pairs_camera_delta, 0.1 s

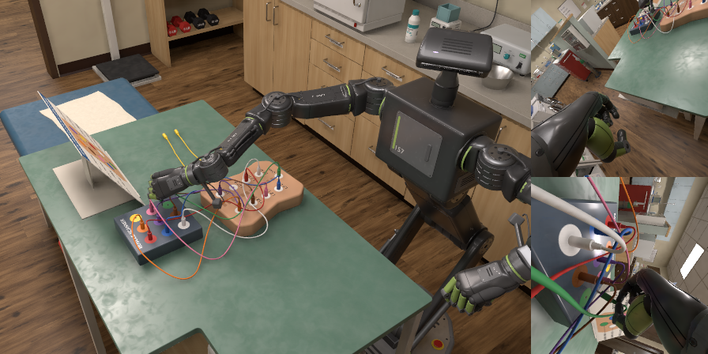R -324 38 1533, -56 3 83, -75 41 -52, 0, tips 16 36 107, 19 48 108, 6 45 63, -10 43 56, -22 42 51. L 418 270 1085, -1 78 62, 100 2 0, 12, tips 18 -28 106, 17 -66 108, 6 -44 74, -10 -41 66, -21 -39 60. Base. Camera 1989, 1 -78 -62

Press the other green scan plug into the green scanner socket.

R: position x=+4 y=+2 z=+7 rotation rx=+0.0 ry=+0.0 rz=+0.0 thumb thumb_x=+2 thumb_y=+8 thumb_z=-4 index index_x=+2 index_y=-8 index_z=-5 middle middle_x=+0 middle_y=-1 middle_z=+1 ring ring_x=+0 ring_y=+0 ring_z=+0 little little_x=+1 little_y=-1 little_z=+1 | L: position x=+0 y=+0 z=+0 rotation rx=-0.1 ry=+0.0 rz=+0.0 grip=+1 thumb thumb_x=+0 thumb_y=+0 thumb_z=+1 index index_x=+1 index_y=+0 index_z=+0 middle middle_x=+0 middle_y=+0 middle_z=+0 ring ring_x=+0 ring_y=+0 ring_z=+0 little little_x=+0 little_y=+0 little_z=+0 | base forward=+0 left=+0 turn_left=+0.0
